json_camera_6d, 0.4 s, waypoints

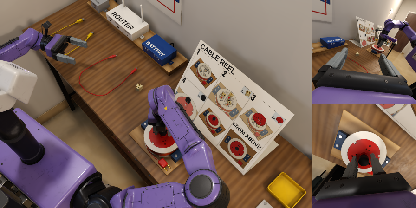R 27 100 1143, 4 55 83, 99 11 -12, 39. L -315 -210 1257, 95 29 -15, -32 73 -60, 94. Camera 1089, -4 -55 -83
{"right": {"position": [0.027, 0.100, 1.143], "rotation": [0.162, -0.826, 0.540, 0.986, 0.115, -0.120], "gripper": 0.039}, "left": {"position": [-0.315, -0.210, 1.257], "rotation": [0.058, -0.617, -0.785, -0.319, 0.733, -0.600], "gripper": 0.094}}

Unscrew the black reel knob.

{"right": {"position": [0.027, 0.100, 1.143], "rotation": [0.940, -0.302, 0.157, 0.338, 0.776, -0.532], "gripper": 0.039}, "left": {"position": [-0.315, -0.210, 1.257], "rotation": [0.057, -0.618, -0.784, -0.307, 0.736, -0.603], "gripper": 0.094}}
